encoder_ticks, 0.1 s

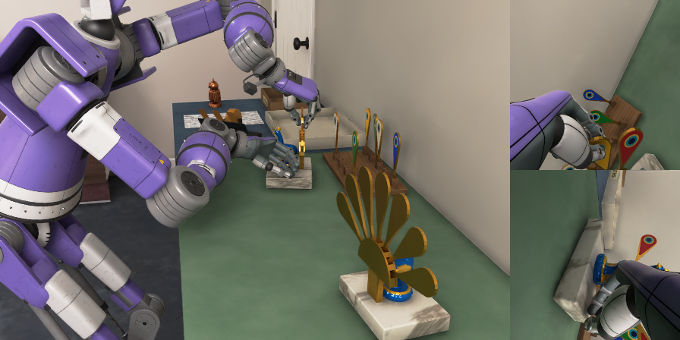R joints 71 3 -84 101 -18 -73 3, 481 165 865, 82 -24 -53, 31 95 4, 4, tips 15 37 124, 19 56 125, 4 56 125, -12 57 122. L joints 137 31 -110 118 58 -95 79, 514 133 1010, 5 45 -89, -100 0 -6, 0, tips 15 -39 124, 25 -52 126, 4 -52 124, -10 -43 55. Torso joints 410. Base. Camera 542 -1119 1371, -11 93 -36, 99 11 -2
2854,2078,1093,3195,1843,1215,2086,4,15,37,124,19,56,125,4,56,125,-12,57,122,3610,2405,801,3394,2703,970,2943,0,15,-39,124,25,-52,126,4,-52,124,-10,-43,55,410,0,0,2048

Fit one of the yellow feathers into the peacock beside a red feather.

2852,2081,1092,3180,1856,1219,2087,5,15,37,124,21,58,126,3,57,125,-12,56,122,3607,2412,797,3392,2700,975,2938,0,19,-64,113,21,-40,120,6,-42,120,-10,-42,56,410,0,0,2048
